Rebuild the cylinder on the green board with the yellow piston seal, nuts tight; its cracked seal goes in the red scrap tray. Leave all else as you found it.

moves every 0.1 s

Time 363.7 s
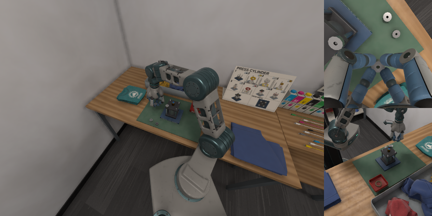C550 R488637383500600501404500529018t500482657i518500657m500519657r481500657e535555329

R540475507499459499500
R549491508500459500500
R553499508500459500500
R554500508500459499500
R551500508500459499500
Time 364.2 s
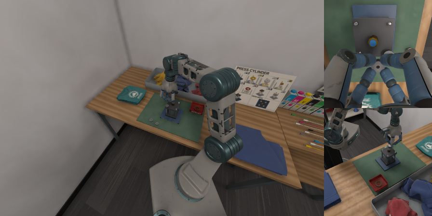C550 R513630387500600500411500455018t500482657i518500657m500519657r481500657e548553325

R547500508500459500500
R538500506500459500500
R527501504500461499500
R513501502500475499500
R504500501
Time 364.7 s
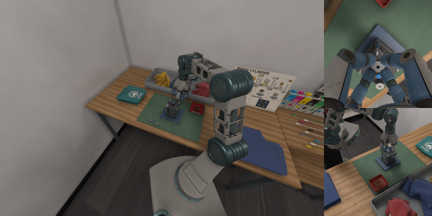C550 R531631390500600500458500409018t500482657i518500657m500519657r481500657e556553323

hold
hold
hold
hold
R500510501
R500519501
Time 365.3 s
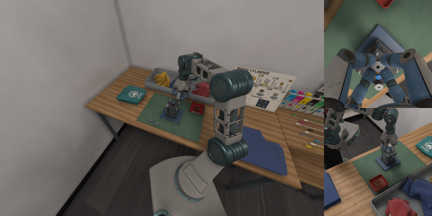C550 R531631390500600500458500409018t500482657i518500657m500519657r481500657e555553324

R500519501
R500512501e501505501
R500508500e502505499
R500506500
R500505500
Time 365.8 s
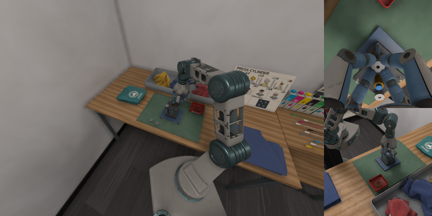C550 R531639390500600500458500409018t500482657i518500657m500519657r481500657e555555325

R500505500
R500504500
R500504500
R500503500
hold
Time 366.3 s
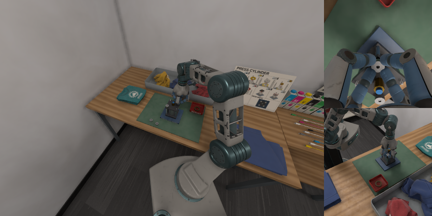C550 R531641390500600500458500409018t500482657i518500657m500519657r481500657e555556325

hold
R500500500500521500500
R501500500500542500500
R501500500500551500500
R500500499500553500500
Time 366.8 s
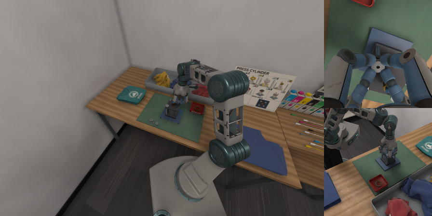C550 R531641390500600500421500439018t500482657i518500657m500519657r481500657e555555325

R500500499500553500500
R500500499500552500500
R500499499500552500500e500501500
R500499499500552500500
R500500499500552500500
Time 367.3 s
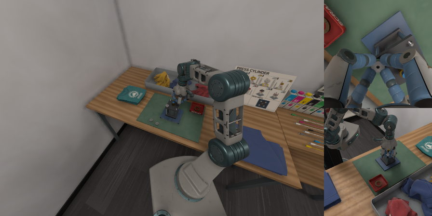C550 R531641390500600500405500531018t500482657i518500657m500519657r481500657e555554325

R500500499500552500500
R500499499499552500500
R500499499499553500500
R500500499500553500500e500500500
R500499499500552500500
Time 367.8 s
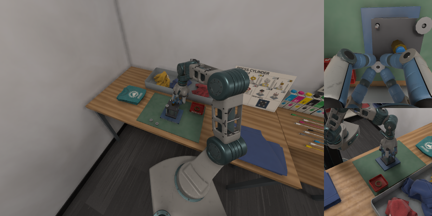C550 R531641390500600500463500593018t500482657i518500657m500519657r481500657e555553325

R500499499500552501500
R500500499500552500500
R500499499500552500500
R500499500500552500500e501501499
R500499500500552500500
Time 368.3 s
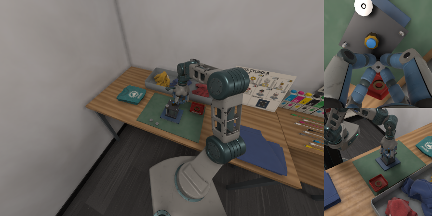C550 R531641390500600500563500578018t500482657i518500657m500519657r481500657e554553325

R500499499500552500500
R500499500500552500500
R500499500500552500500
R500499500501553500500
R500499500501553500500
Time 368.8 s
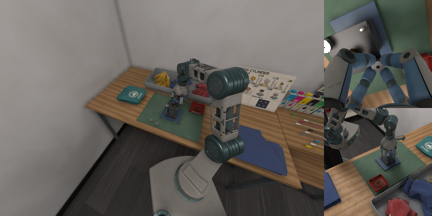C550 R531641390500600500600500502018t500482657i519500657m500519657r481500657e554552326

R500499500500552500500e501501500
R500499500500548500500
R500499500500531500500
hold
hold
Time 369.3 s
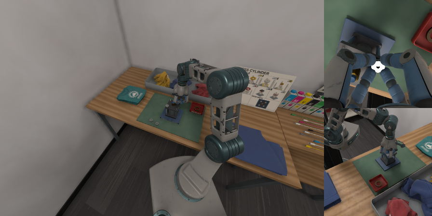C550 R531641390500600499574499432018t500482657i519500657m500519657r481500657e554552326

hold
Rt500505498i492500496m500492496r509500496
Rt500499500i499500500m500499500r499500500
Rt500498500i502500500m500502500r498500500
Rt500496500i504500500m500504500r496500500
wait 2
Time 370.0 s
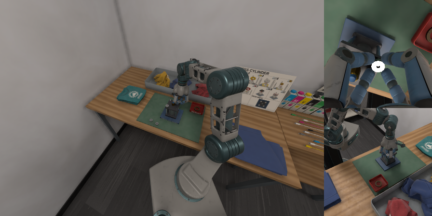C550 R531641390500600500574500433026t500478657i522500657m500523657r478500657e554552326

Rt500498500i502500500m500502500r498500500
Rt500498500i502500500r498500500
R500497500
R500492500
R500489499i501500500m500501500
R500489499
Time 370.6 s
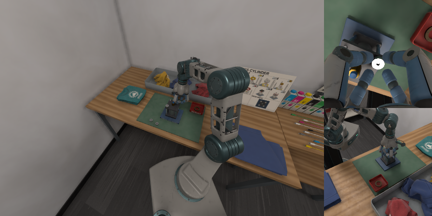C550 R531638390500600500574500433030t500475657i525500657m500525657r475500657e554552325

R500492500
R500496501
Rt500499500
hold
hold
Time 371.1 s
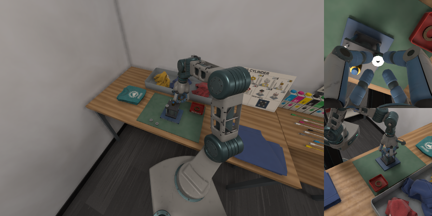C550 R531636390500600500574499433032t500475657i525500657m500525657r475500657e554551325

R500500500500478500500t500511500i489500500m500489500r511500500
R500500500500456500500
R500500500500447500500t500511500i489500500m500489500r511500500
R500500500500446501500t500502499i495500498m500496498r504500498
R500500500500445501500t500502500i497500500m500497500r503500500
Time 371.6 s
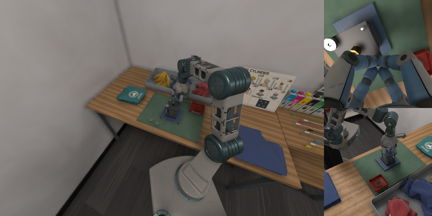C550 R531636390500600500600500508009t500486657i514500657m500514656r486500656e554551325

R500500500500445500500t500503499i495500498m500495498r505500498
R500500500500445500500t500508497i489500495m500489495r511500495e502503499
R500500500500446500500t500501499i498500499m500499499r501500499
R501500499500446500500t500501499i498500499m500498499r502500499
R500500500500446500500t500499500i501500500m500501500r499500500
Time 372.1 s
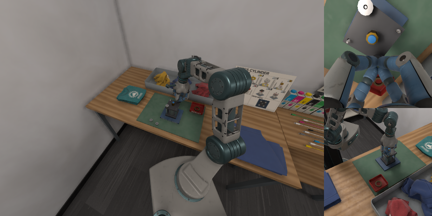C550 R531636390500600500546500589006t500488656i512500656m500512656r488500656e555552325

R500500500500446500500t500501500i498500499m500498499r502500499
R500500500500446500500
R500500500500445500500t500504499i494500498m500494498r505500498e502504500
R499500500500445500500t500502499i497500499m500497499r503500499
R500500499500446500500
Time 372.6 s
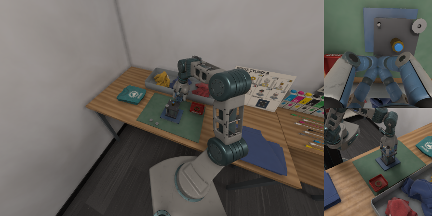C550 R531636390500600500450500587005t500488657i511500656m500512656r489500656e555553325

R500500500500446500500
R500500500500445500500
R500499500500445500500
R500499500501446500500
R500500500501446500500
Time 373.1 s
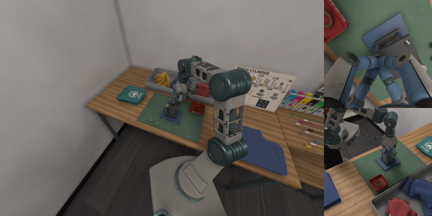C550 R531636390499600500400499504005t500488656i511500656m500512656r488500656e555553324

R500500500500446499500e500504500
R500500500500446499500
R500500500500446500500
R500500500500445500500
R500500500500445500500
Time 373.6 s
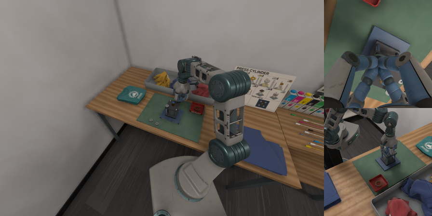C550 R531636390500600500435500424005t500488656i511500656m500512656r488500656e556554324

R500501500500449500500
R500503500500468500500
R500506500
R500507499
R500507499501504500500
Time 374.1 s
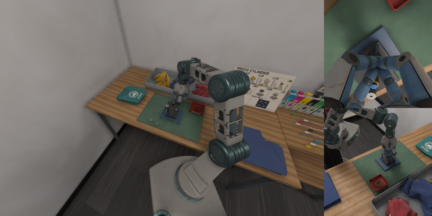C550 R531639390500600500478500403005t500488656i511500656m500512656r489500656e555555325

R500505500500522500500e501503499
R500504500500543500500t500505498i492500496m500492496r508500496e500504501
R500504500499553500500t500509495i485500492m500485492r515500492
R500504500500556500500t500508496i487500493m500486493r513500493
R500504500500556500500t500504499i494500497m500493497r506500497
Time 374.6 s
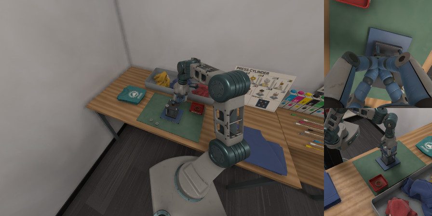C550 R531639390500600501414501449003t500489656i510500656m500511656r490500656e555555325

R501503500500556500500t500502499i496500498m500495498r504500498
R501503500499556500500
R501503500499556500500t500503499m500494497
R501503500499555500500i494500497m500493496r507500497e501502501
R501503500500555500500t500505498i492500496m500491495r508500496
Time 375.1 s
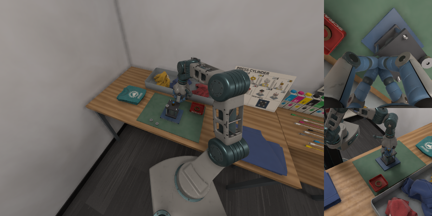C550 R531639390500600500411500545004t500489656i510500656m500512657r490500656e555554325

R501503499500556500500t500505497i491500495m500490494r509500495
R501504499500556501500t500498501i502500501m500501500r498500501
R501503499500556501500t500502499i495500498m500494497r505500498
R500503499499556500500t500507497i489500494m500487494r511500494
R500504500499555500500t500509495i485500491m500484491r515500491e499501502
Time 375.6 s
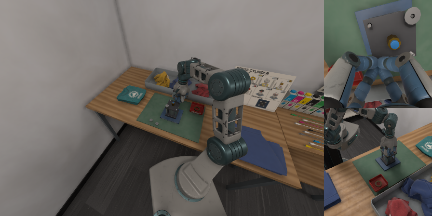C550 R531639390500600500492500600003t500489656i510500656m500512656r490500656e555553325

R500504499499555500500t500505497i491500495m500490495r509500495e500502501
R501503499500556500500t500502499i496500498m500495497r504500498e501502499
R500503499499556500500
R500503499500556500500t500503499i495500498m500494497r505500498
R499503499500555500500i494500497m500492497r506500497
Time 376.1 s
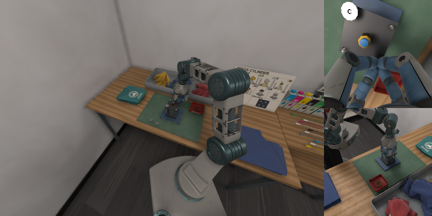C550 R531639390500600500574500568004t500489656i510500656m500512656r490500656e555553325

R499503499500555500500t500505498i492500496m500491496r508500496
R500503500500555501500t500504498i493500496
R500503500500556500500t500505498i491500496m500490495
R499503500500556500500t500506497i490500495m500489494r510500495
R499503500500556500500t500507497i489500494m500488493r511500494
